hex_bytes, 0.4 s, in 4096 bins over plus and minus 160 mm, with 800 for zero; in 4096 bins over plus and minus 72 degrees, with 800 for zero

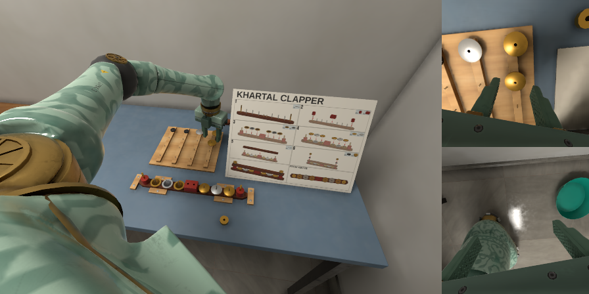R 353 637 -424, -1 100 -1, 1 -1 -100, 110. L -35 527 573, -1 100 0, 88 1 -47, 47. Base. Head 43 46. Camera 1401, 0 72 70, 100 0 0

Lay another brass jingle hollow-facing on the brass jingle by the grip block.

8008008008008008000007F07FE8CA80680B7FF917800800800800800
